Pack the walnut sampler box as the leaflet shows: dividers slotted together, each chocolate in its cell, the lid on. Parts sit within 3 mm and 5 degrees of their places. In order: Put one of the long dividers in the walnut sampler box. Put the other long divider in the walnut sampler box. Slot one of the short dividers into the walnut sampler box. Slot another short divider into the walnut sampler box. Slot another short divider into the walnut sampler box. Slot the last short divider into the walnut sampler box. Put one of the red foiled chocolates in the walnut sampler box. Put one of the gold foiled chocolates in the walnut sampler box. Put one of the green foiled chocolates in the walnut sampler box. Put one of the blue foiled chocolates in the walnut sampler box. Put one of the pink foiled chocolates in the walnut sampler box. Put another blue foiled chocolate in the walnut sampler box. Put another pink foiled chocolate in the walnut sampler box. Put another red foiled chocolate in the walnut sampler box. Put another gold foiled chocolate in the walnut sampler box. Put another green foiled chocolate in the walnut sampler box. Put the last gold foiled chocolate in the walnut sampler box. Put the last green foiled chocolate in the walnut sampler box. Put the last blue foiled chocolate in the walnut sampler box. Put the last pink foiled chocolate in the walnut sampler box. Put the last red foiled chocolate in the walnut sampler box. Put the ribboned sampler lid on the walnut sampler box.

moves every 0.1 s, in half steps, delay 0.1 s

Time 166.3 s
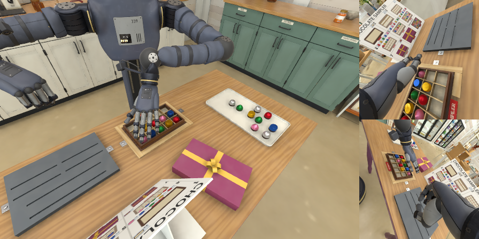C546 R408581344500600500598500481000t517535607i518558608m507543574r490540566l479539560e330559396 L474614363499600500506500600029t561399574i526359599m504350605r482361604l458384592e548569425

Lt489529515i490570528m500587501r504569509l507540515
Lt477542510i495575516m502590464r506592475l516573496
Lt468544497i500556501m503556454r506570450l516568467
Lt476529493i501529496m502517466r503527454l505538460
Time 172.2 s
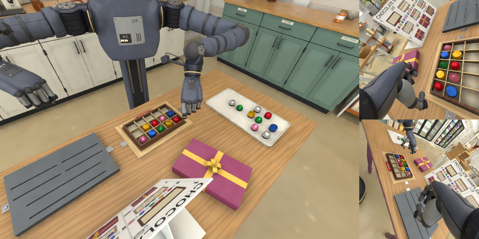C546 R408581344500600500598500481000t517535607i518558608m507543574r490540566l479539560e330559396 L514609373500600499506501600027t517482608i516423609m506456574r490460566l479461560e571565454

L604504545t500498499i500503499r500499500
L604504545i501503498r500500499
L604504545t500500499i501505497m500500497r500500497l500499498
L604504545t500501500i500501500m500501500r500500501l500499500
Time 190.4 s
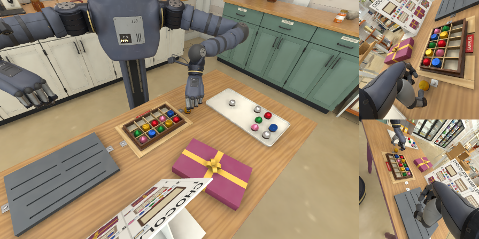C546 R408581344500600500598500481000t517535607i518558608m507543574r490540566l479539560e330559396 L516620392500600500506500600022t517479606i516427608m506456574r490460566l479461560e577569473

L498526500t501495500i501505500
L498522500i501505500e500502498
L500512500i500505500
L500504500t500499500i501505500
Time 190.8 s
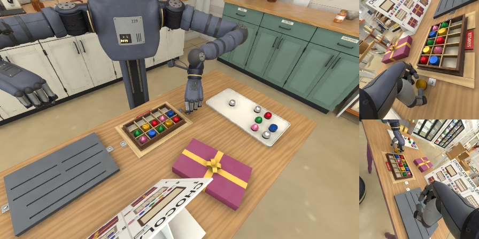C546 R408581344500600500598500481000t517535607i518558608m507543574r490540566l479539560e330559396 L516625392500600500506500600016t517475606i517432608m506456574r490460566l479461560e577570472

Lt500499500i501505500
Lt499501500i500501499
Lt500498499i500502498m500500497r500500497l500500498
hold
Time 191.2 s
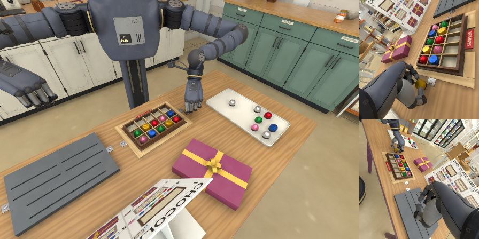C546 R408581344500600500598500481000t517535607i518558608m507543574r490540566l479539560e330559396 L516625392500600500506500600014t517475607i518435608m506456574r490460566l479461560e577570472

Lt500497499i500504499m500500497r500500497l501500497
Lm500500497r500500497
L500498500m500500497r500500497l501500498
L500484500m500500497r500500497l500500498
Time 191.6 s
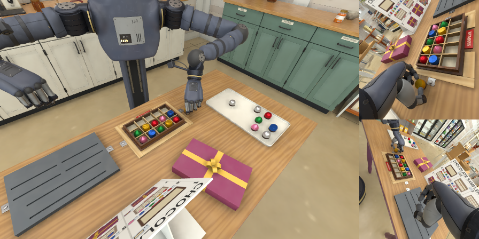C546 R408581344500600500598500481000t517535607i518558608m507543574r490540566l479539560e330559396 L516625392500600500506500600013t518474606i517434608m506456571r490460563l479461557e577570472

L500464500
L492450500m500500498r500499498l500499498
L476444500
L446444496
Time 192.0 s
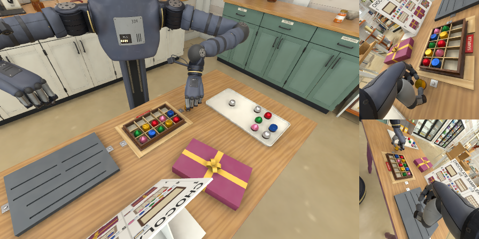C546 R408581344500600500598500481000t517535607i518558608m507543574r490540566l479539560e330559396 L516619392500600500506500600013t518473607i517434608m506456567r490460560l479461554e577568472

L422454495
L406482495
L406512497e457516408
L428530499e463520432
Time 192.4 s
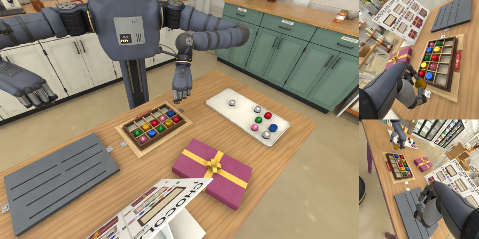C546 R408581344500600500598500481000t517535607i518558608m507543574r490540566l479539560e330559396 L501610391500600500506500600013t518473607i517434608m506456567r490459559l479460554e572568457

L458532498
L482522500
hold
hold
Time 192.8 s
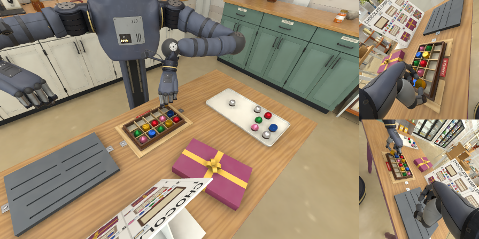C546 R408581344500600500598500481000t517535607i518558608m507543574r490540566l479539560e330559396 L490616391500600500506500600013t518473607i517434608m506456567r490459559l479460554e567572447

hold
hold
L502510500
L502520502
L502526502
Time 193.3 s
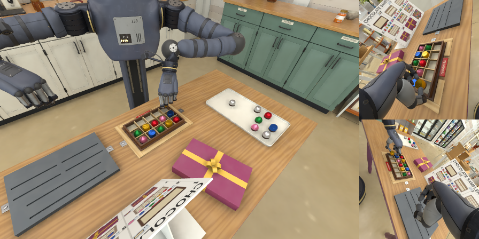C546 R408581344500600500598500481000t517535607i518558608m507543574r490540566l479539560e330559396 L490618391500600500506500600013t518473607i517434608m506456567r490459559l479460554e567572448

L502526500
L500524500
L500520500i501503499
L500512500t500499500i500501500
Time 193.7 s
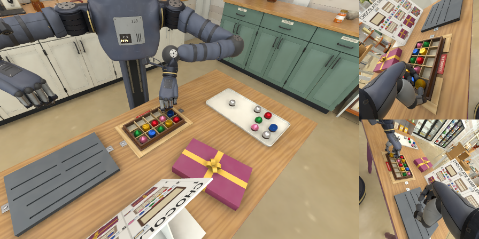C546 R408581344500600500598500481000t517535607i518558608m507543574r490540566l479539560e330559396 L490623391500600500506500600013t518473607i517434608m506456567r490459559l479460554e567575449

Lt500501500i500499500
Lt500503500i500498500
Lt500504501i500496500
Lt499504500i499495500m500500501r500500501l500500501
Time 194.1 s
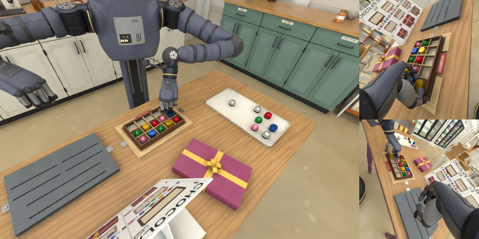C546 R408581344500600500598500481000t517535607i518558608m507543574r490540566l479539560e330559396 L490624391500600500506500600016t518475607i517433609m506456567r490459559l479460554e566576449

Lt499502499i499496499m500500504r500501503l500501502
Lt499500499m500500506r500502503l501502503
Lm500500505r500501503l501502503
Lm500500503r500500502
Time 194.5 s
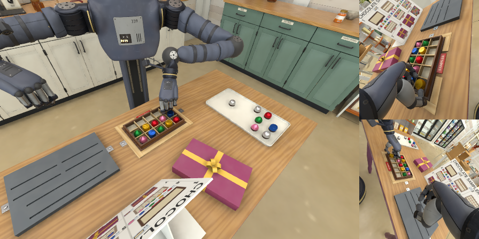C546 R408581344500600500598500481000t517535607i518558608m507543574r490540566l479539560e330559396 L490624391500600500506500600020t517478606i517428608m506456571r490461562l479461556e566576449

Li500501500m500500502r500500502l500500502
Lr500500502
hold
L500498500r500499501l500499501
L500488502r500499501
L500478502t500502500i500498500
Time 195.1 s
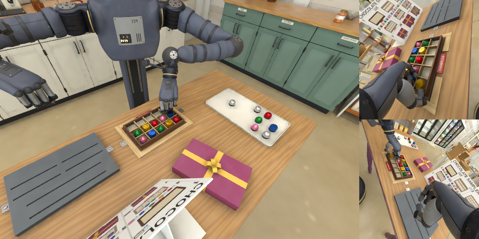C546 R408581344500600500598500481000t517535607i518558608m507543574r490540566l479539560e330559396 L490624391500600500506500600019t517477606i517429608m506456574r490460565l479461559e566576449

L504470500
L512466498
L534456496500498500500
L560452495500496500500e530458544
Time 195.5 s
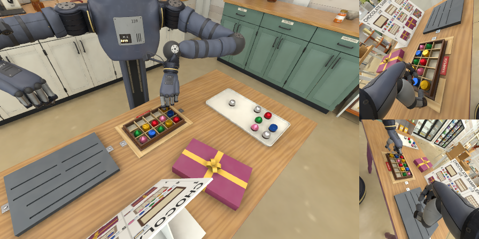C546 R408581344500600500598500481000t517535607i518558608m507543574r490540566l479539560e330559396 L492617391500600500506500600022t517479606i517427608m506456574r490460566l479461559e567573449

L584468493500494500500
L602488491500494500500
L610500489500494500500
L610500489500494500500
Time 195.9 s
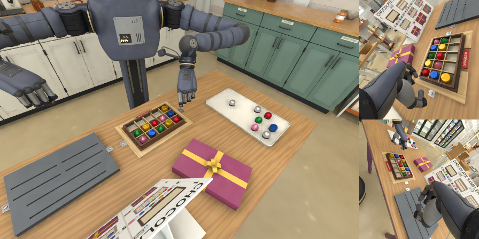C546 R408581344500600500598500481000t517535607i518558608m507543574r490540566l479539560e330559396 L511611389500600500502500600022t517479606i517427608m506456574r490460566l479461559e574567462

L610500489500494500500
L610500489500492500500
L610500491500492500500
L608500491500494498500e506482544
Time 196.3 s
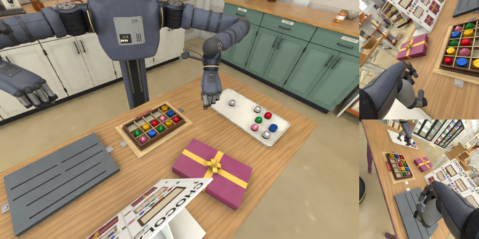C546 R408581344500600500598500481000t517535607i518558608m507543574r490540566l479539560e330559396 L534611387500600500497500600022t517479606i517427608m506456574r490460566l479461559e578564477

L608500489498494498500
L608498489498494500500
L610500491500494500500
L610500489500492500500
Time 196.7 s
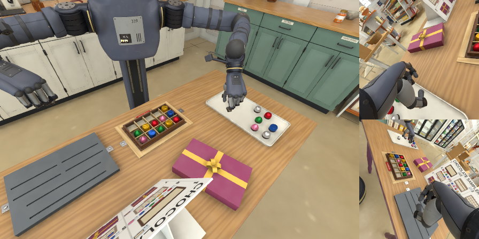C546 R408581344500600500598500481000t517535607i518558608m507543574r490540566l479539560e330559396 L558611384500600500493500600022t517479606i517427608m506456574r490460566l479461559e579562485

L608500489500492500500
L608502489500494500500
L602514491500494498500
L590528491500494498500
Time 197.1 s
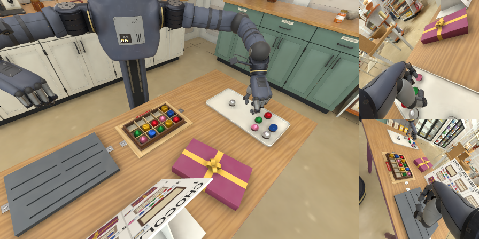C546 R408581344500600500598500481000t517535607i518558608m507543574r490540566l479539560e330559396 L581612382499600500488500599022t517479606i517427608m506456574r490460566l479461559e579562486

L564536493
L538534496
L514522498
hold
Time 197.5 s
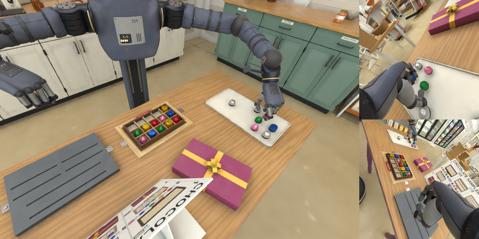C546 R408581344500600500598500481000t517535607i518558608m507543574r490540566l479539560e330559396 L593619381500600500486500599022t517479606i517427608m506456574r490460566l479461559e579564484

L500500502498498500500
L500498502
hold
hold
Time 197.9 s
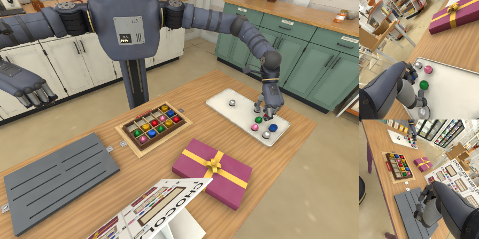C546 R408581344500600500598500481000t517535607i518558608m507543574r490540566l479539560e330559396 L593619381500600499485501599022t517479606i517427608m506456574r490460566l479461559e579564484

hold
L500514496
L502528492t500496500i500504500
L502534494502500500500t500495500i500505500e498506490
L500530498i501505500e500498492
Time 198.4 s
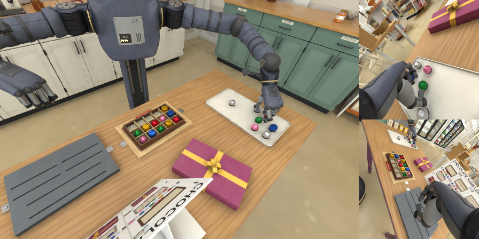C546 R408581344500600500598500481000t517535607i518558608m507543574r490540566l479539560e330559396 L593622380500600499485501599021t517478606i517428608m506456574r490460566l479461559e579565483

L498516500i501505500e500500498
Lt501499500i501505500
Lt500498500i500505500
L502500500t500501499i500501499
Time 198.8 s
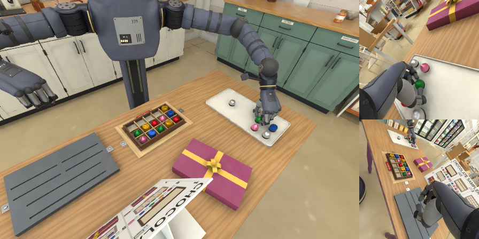C546 R408581344500600500598500481000t517535607i518558608m507543574r490540566l479539560e330559396 L593626380500600500485500599014t517474606i518434608m506456574r490460566l479461559e579566482

Lt500498499i500502498m500500498r500500498l500500499
Lm500500497r500500497l501500497
Lt500497499i500503499m500500497
Lm500500497r500500497l501499497
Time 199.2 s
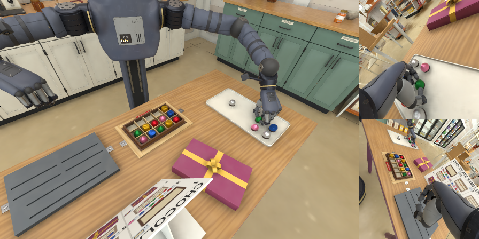C546 R408581344500600500598500481000t517535607i518558608m507543574r490540566l479539560e330559396 L593626380500600500485500599014t517474606i517435607m506456572r490460564l479461558e579566482

L498498500i501504499m500500497r500500497
L500482500m500500497l500499498
L498464500
L490450500m500500498r499499498l500499499
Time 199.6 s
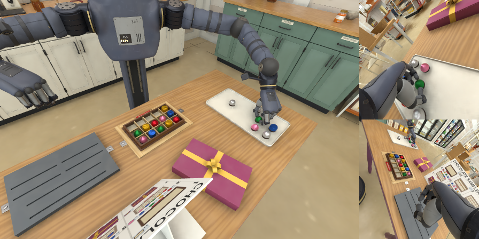C546 R408581344500600500598500481000t517535607i518558608m507543574r490540566l479539560e330559396 L593625380500600500485500599013t517473606i518434608m506456569r490460561l479460555e579565482

L476442502500502500500
L448442502500504500500
L420448503500504500500
L400468503500506500500
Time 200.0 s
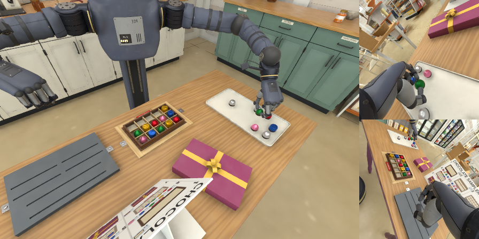C546 R408581344500600500598500481000t517535607i518558608m507543574r490540566l479539560e330559396 L588613380500600500486500599013t517473606i518434608m506456567r490459559l479459554e579562484

L392488505500506500500
L386500505502506500500e500496492
L386502505502506500500e500498486
L386500503500506500500e498502474
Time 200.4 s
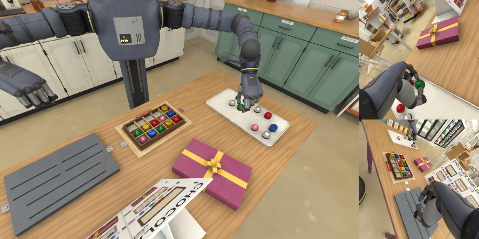C546 R408581344500600500598500481000t517535607i518558608m507543574r490540566l479539560e330559396 L565609381501600500490500600013t517473606i518434608m506456567r490459559l479459554e579561484

L384502503500506502500e498506470
L386500503500508502500e496508462
L386500505500508502500e492510452
L386500505502506500500e489510442
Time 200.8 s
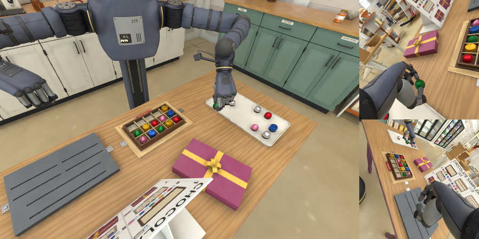C546 R408581344500600500598500481000t517535607i518558608m507543574r490540566l479539560e330559396 L541610382500600500495500600013t517473606i518434608m506456567r490459559l479459554e578562477

L386500505502506500500e485508434
L386500503500506500500e479508426
L386500503500506500500
L386500505500508500500
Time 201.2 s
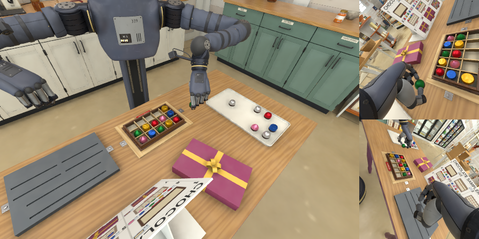C546 R408581344500600500598500481000t517535607i518558608m507543574r490540566l479539560e330559396 L516610383500600500500500600013t517473606i518434608m506456567r490459559l479459554e575564464

L386502505500508500500
L390512505500506500500
L402522505500504500500e447518422
L430530503500504502500e462518450
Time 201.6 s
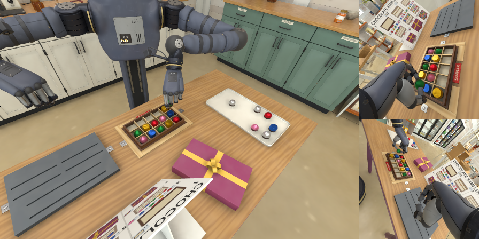C546 R408581344500600500598500481000t517535607i518558608m507543574r490540566l479539560e330559396 L492611384501600500504500600013t517473606i518434608m506456567r490459559l479459554e566568445

L460530500
L482522502
hold
hold
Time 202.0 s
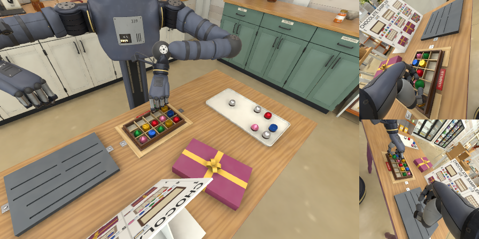C546 R408581344500600500598500481000t517535607i518558608m507543574r490540566l479539560e330559396 L482616384500600500506500600013t517473606i518434608m506456567r490459559l479459554e560572438

hold
hold
L502510500
L502520502
L502526502
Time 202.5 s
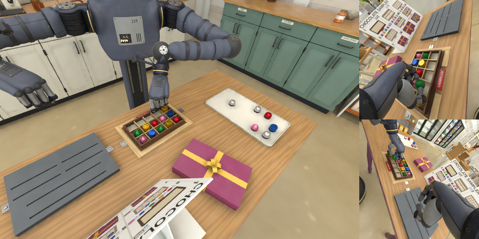C546 R408581344500600500598500481000t517535607i518558608m507543574r490540566l479539560e330559396 L482617384500600500506500600013t517473606i518434608m506456567r490459559l479459554e560572438

L502524502500500498500
L500522500
L500518500t499499500
L500512500i500501500
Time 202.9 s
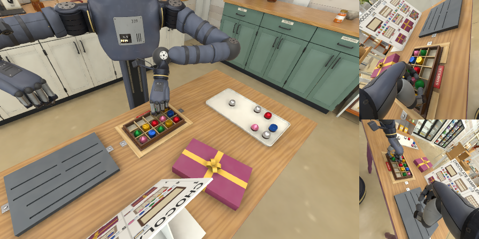C546 R408581344500600500598500481000t517535607i518558608m507543574r490540566l479539560e330559396 L482622384501600500506500600013t517473606i518434608m506456567r490459559l479459554e560575438

Lt500501500i500499500
Lt500503500i500497500
Lt500505501i500496500
Lt500503500i499495500m500500503r500500502l500500502
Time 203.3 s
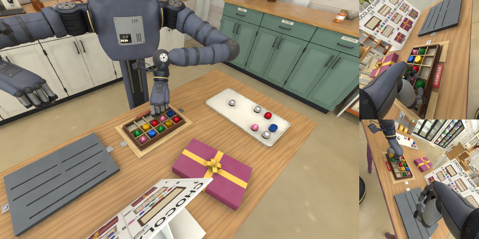C546 R408581344500600500598500481000t517535607i518558608m507543574r490540566l479539560e330559396 L482624384501600500506500600015t517474607i518433608m506456567r490459559l479459554e559576439

L500500500m500500505r500500503l500502503
Lm500500506r500500503l500501503
Lr500500503l501501503
Lm500500503
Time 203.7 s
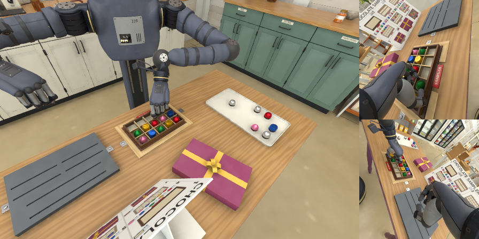C546 R408581344500600500598500481000t517535607i518558608m507543574r490540566l479539560e330559396 L482624384501600500506500600020t517477607i517429608m506456571r490459562l478460556e559576439

Lr500500502l501501502
Lr500500502
hold
L500498500r500501501
L500488502
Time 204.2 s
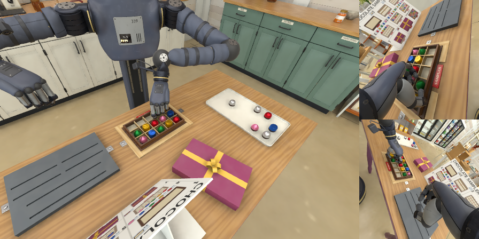C546 R408581344500600500598500481000t517535607i518558608m507543574r490540566l479539560e330559396 L482624384501600500506500600020t517478607i517428608m506457574r490459566l479461559e559576439

L500476502t500501500i500499500
L504470500
L512468498
L532458496e522466518
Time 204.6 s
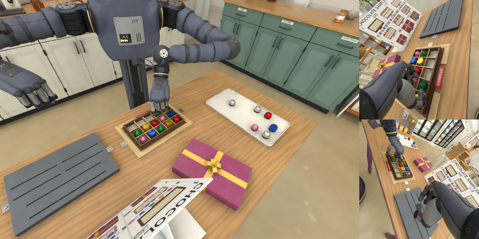C546 R408581344500600500598500481000t517535607i518558608m507543574r490540566l479539560e330559396 L483619384500600500506500600021t517478607i517428608m506457574r490460566l479461559e560574438

L556454494
L580466489500498500500
L598488489
L608498487500496502500
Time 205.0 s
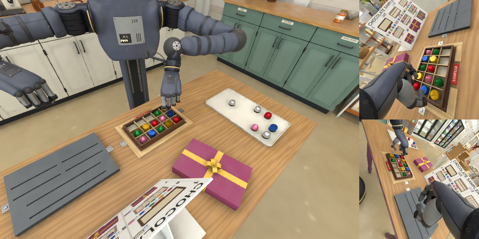C546 R408581344500600500598500481000t517535607i518558608m507543574r490540566l479539560e330559396 L496611383501600500505500600021t517478607i517428608m506457574r490460566l479461559e566568446

L608500487
L608500487500498500500
L606500487500498498500e525482564
L606500487500496500500
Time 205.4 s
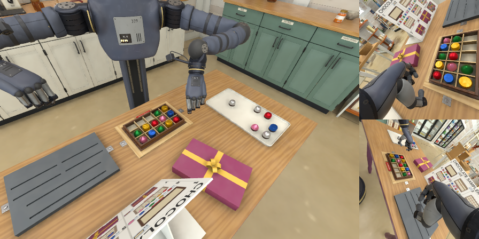C546 R408581344500600500598500481000t517535607i518558608m507543574r490540566l479539560e330559396 L519611380500600500504500600021t517478607i517428608m506457574r490460566l479461559e574566462

L608498485500496500500
L608500487
L608500487500498500500
L606500487500496500500
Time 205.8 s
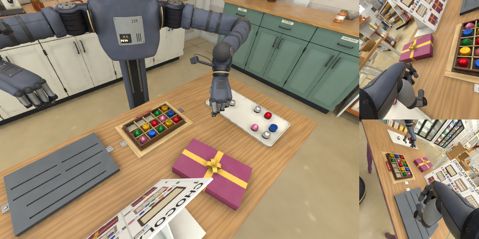C546 R408581344500600500598500481000t517535607i518558608m507543574r490540566l479539560e330559396 L542611377500600500502500600021t517478607i517428608m506457574r490460566l479461559e578563473

L606498487
L606498487
L606500487498498500500
L608500487500496498500e500494496
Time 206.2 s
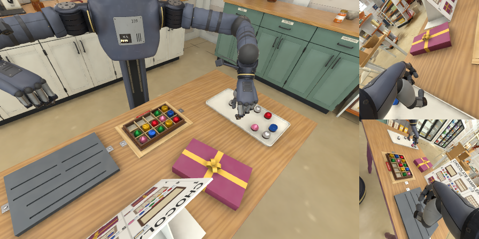C546 R408581344500600500598500481000t517535607i518558608m507543574r490540566l479539560e330559396 L564611374500600500500500600021t517478607i517428608m506457574r490460566l479461559e578563477

L608500487500496498500e498496488
L606498485e496502480
L604504487500498500500e494504476
L600516489500496500500e494506466
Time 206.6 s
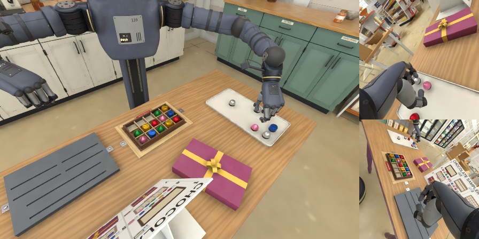C546 R408581344500600500598500481000t517535607i518558608m507543574r490540566l479539560e330558396 L587611371500600500498500600021t517478607i517428608m506457574r490460566l479461559e578563474

L588528489
L562536491
L536532496
L514520500
